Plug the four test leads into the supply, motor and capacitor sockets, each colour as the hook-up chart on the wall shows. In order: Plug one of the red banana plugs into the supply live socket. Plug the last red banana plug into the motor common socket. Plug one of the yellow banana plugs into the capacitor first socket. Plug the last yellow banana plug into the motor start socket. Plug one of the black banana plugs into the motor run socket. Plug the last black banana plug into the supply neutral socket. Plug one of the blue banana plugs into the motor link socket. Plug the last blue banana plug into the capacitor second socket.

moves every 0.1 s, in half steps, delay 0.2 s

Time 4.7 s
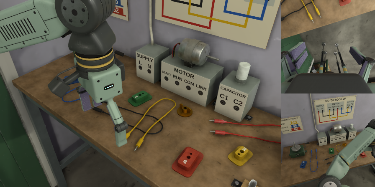C537 R479588342500600500555500417120e397560360

hold
B504503500
B514510500
B527520500
B538528500
B543531500
B541530500
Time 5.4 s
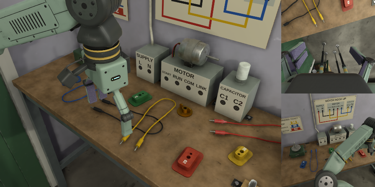C537 R484588353500600500555500417120e402560372

B534525500
B524518500
B511508500
hold
hold
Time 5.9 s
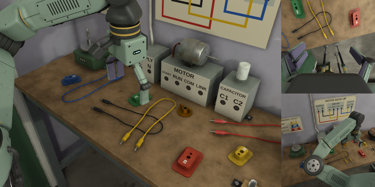C537 R491588373500600500555500417120e409560391

hold
hold
hold
R528510505500486500460
R557520512499466498460
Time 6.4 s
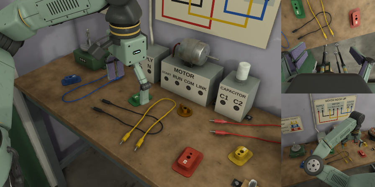C537 R491588372500600500556500417120e409560390

R576524516499440498460
R582526517498416497460
R587528518498404494460e558484499
R586528519501404494460e562502506
R587528518501404494460e571512508
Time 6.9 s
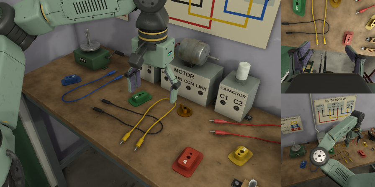C537 R510594376502600499593498463091e422555390

R587528518503402493468e573510504
R584528517504402495500e574516503
R584530517504400495500e575512497
R583536519504402495500e577520496
R582538517507404495500e578520490
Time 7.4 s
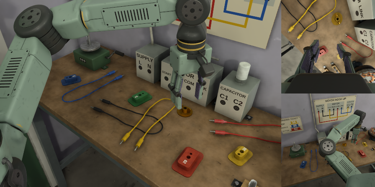C537 R533602380504600504586494551050e443558391

R578544515505406497500
R572548514505412497500
R558546514505438497500
R543540510503466498500
R523524506502486499500
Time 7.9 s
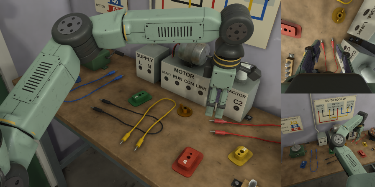C537 R553614384500599510524490597050e463562386

hold
hold
hold
R510518500500508500486
R518538502500514500500
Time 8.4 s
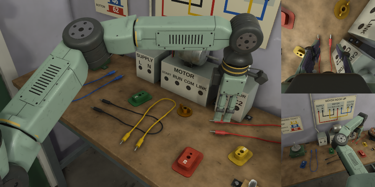C537 R556617385500599511518489598050e466563386

R518548502500514500500
R513544501500512500500
R507536500
R503530501
R500516500
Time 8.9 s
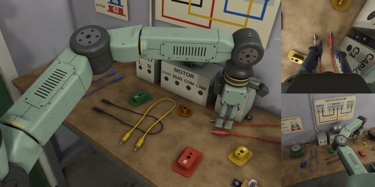C537 R560628385501599511528490595036e469569386

hold
hold
R500500500
hold
R500500500500500500464
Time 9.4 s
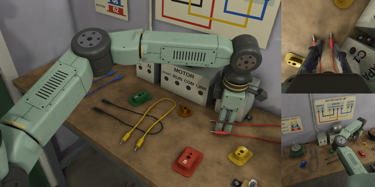C537 R560630385501599511528489595036e469570387

hold
hold
hold
hold
hold
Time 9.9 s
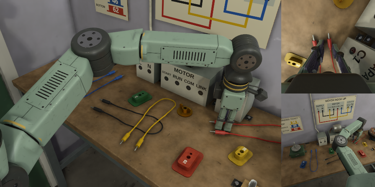C537 R560630385501599511528489595017e469570387

hold
hold
hold
hold
hold
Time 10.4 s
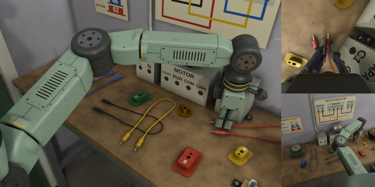C537 R560630385501599511528489595010e469570387

hold
R497466502
R492428506
R488394508499504498500
R487378509500508500500
R483372511498524501500
R480370514498542501500
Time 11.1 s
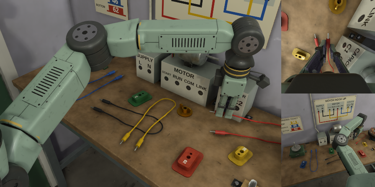C537 R557609387502599510531490595010e467561384

R466378525498556501500
R450392537498560504500
R427416552498562504500
R410442566498562504500
R398468574498562504500
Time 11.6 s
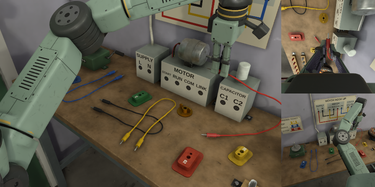C537 R546579395505600507572492569010e459551382

R396490575498562504500
R395500576501562504500
R392502576501562504500
R392502576499564506500
R393502578499564506500
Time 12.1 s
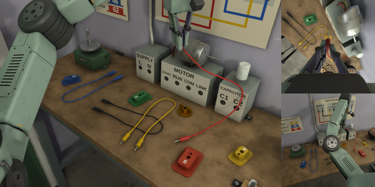C537 R517574416505600503598494517010e437554390

R398512577501562504500
R401526575502562503500
R414558569503564505500e435520503
R435588557503560505500e441530506
R465612538502548503500e457550515
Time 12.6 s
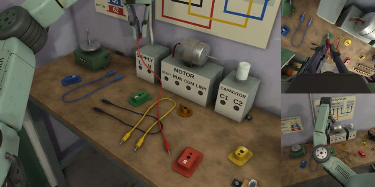C537 R490581436503600501591498459010e420559392

R493620522501532502500e470558516
R506614513501516502500e478536507
R508604512e487530506
R510580510e495530506
R510554510
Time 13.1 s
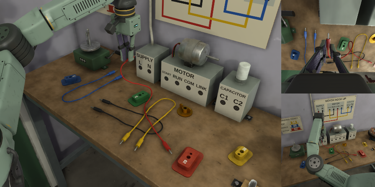C537 R487609442501600502578501437010e412571395

R507528507
hold
hold
hold
hold
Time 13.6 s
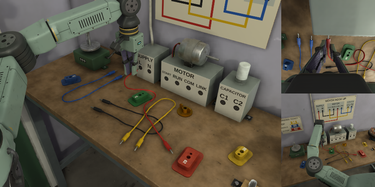C537 R488619444501600502578500437010e412575396

hold
R506498508
R513498515500502500500
R517500518
R514500517
R513500515
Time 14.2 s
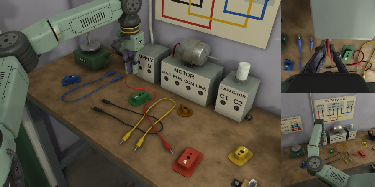C537 R491619447501600501577500436010e416575397

R514502517502500496500
R513502515
R512502514
hold
hold
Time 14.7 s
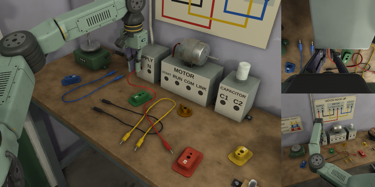C537 R492619449501600501577499436010e420575397

R505502507
R501500502503500498500
R500500500
R499500498
R499500498500500500500
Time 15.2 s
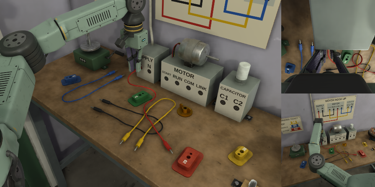C537 R492619449502600501577500436010e419575397

hold
hold
R499500498500500500520
hold
hold
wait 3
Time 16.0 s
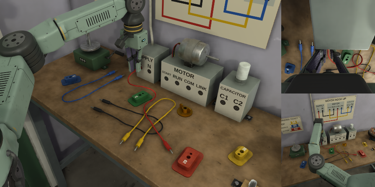C537 R492619449502600502577500436016e418575397

hold
hold
hold
hold
R496468491500498500500
R494438477500488500500
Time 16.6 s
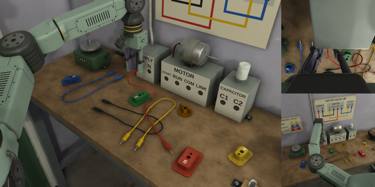C537 R492618448502600502577500437031e418575397

R498434455500456500500
R506450438500422500500
R515468434500406500500
R518482434500400500500
R519494436500398500500
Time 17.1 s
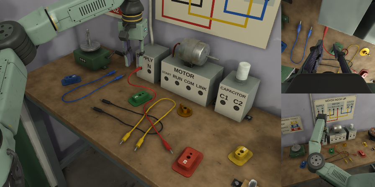C537 R493604434501600503600500490031e415566394

R519500436501400502500
R520502438501400502500
R520502438500398500500
R521502435500398500500e509486496
R521502435501398502500e513490498
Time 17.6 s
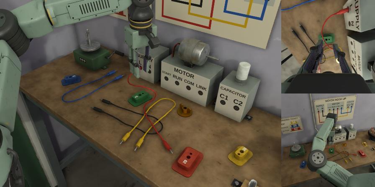C537 R499604417496600503566500575031e415557391

R522504437501398502500e516498502
R520504438498398501500e514496500
R520504438498400501500e517502503
R520502438499400503500e516498502
R520504438498400501500e515506504
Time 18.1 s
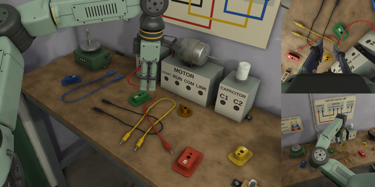C537 R504605401494600499486500599031e419556391

R520504438498400501500e512506504
R522508437497398502500e511510505
R521508435498396501500e510514508
R520512438497400499500e506516508
R520518438497398499500e507520510
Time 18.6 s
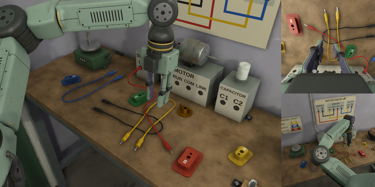C537 R509607384496600493412500547031e422558392

R522526439497398499500e509530513
R520534440497406499500e507518507
R516538448497432499500e511512505
R512538458497460499500e513532513
R507524478497484499500e512530511
